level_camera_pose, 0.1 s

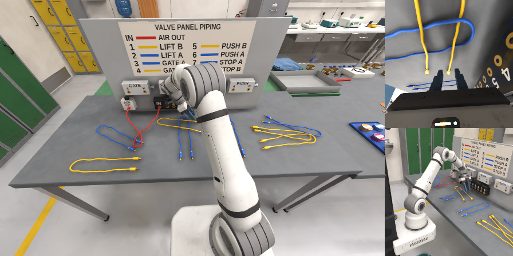R 4 535 619, 53 85 -1, 2 0 100, 29. Base. Head -3 46. Camera 597, 0 72 70, 100 0 0
R501634405553585499502500600029 B500500500 E500500

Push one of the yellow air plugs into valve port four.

R511636404552585492514500599029
